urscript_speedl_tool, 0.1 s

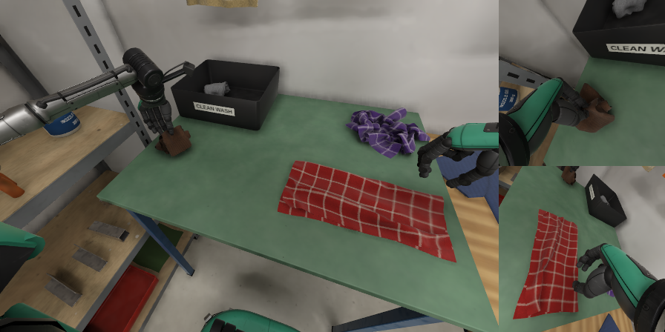R 368 316 253, 1 100 0, -70 0 71, 28, tips 15 25 124, 24 69 126, 7 68 125, -10 40 66, -21 39 60. L -260 372 505, 8 99 -13, 56 -15 -81, 0, tips 14 -37 125, 21 -52 126, 4 -52 125, -13 -47 122, -28 -49 110. Base. Head 17 41. Camera 1308, -2 74 68, 100 3 0

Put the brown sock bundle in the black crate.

speedl(in_tool([0.000, 0.000, 0.000, 0.00, 0.00, 0.00]), a=5) # right
rq_move(179) # right
set_thumb([0.000, 0.000, 0.000]) # right
set_index([0.000, 0.000, 0.000]) # right
set_middle([0.000, 0.000, 0.000]) # right
set_ring([0.000, 0.000, 0.000]) # right
set_little([0.000, 0.000, 0.000]) # right
speedl(in_tool([-0.003, -0.052, 0.030, -0.34, -0.03, -0.01]), a=5) # left
rq_move(255) # left
set_thumb([0.000, 0.000, 0.000]) # left
set_index([0.000, 0.000, 0.000]) # left
set_middle([0.000, 0.000, 0.000]) # left
set_ring([0.000, 0.000, 0.000]) # left
set_little([0.000, 0.000, 0.000]) # left
set_base([0.000, 0.000, 0.00])
set_head([0.00, 0.00])
